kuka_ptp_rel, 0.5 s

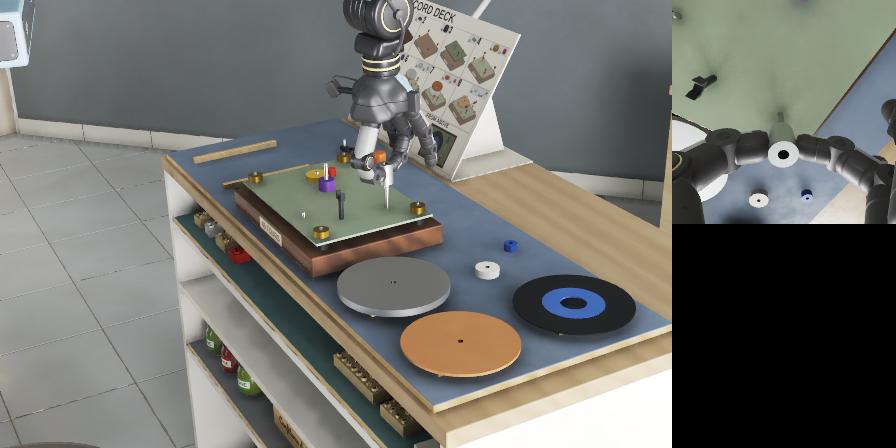R joints 29 57 24 103 -43 27 -19, 706 -108 128, 4 3 -100, 73 68 5, 18, tips 0 -23 157, 30 95 176, 0 19 159, -30 95 176. Torso joints 755. Base. Camera 290 -1661 795, 19 89 -42, 97 -22 -4

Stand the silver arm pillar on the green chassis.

PTP_REL {A1 -0.63, A2 1.08, A3 -0.79, A4 -0.51, A5 -0.35, A6 -0.81, A7 0.33}
GRIP(3.6)
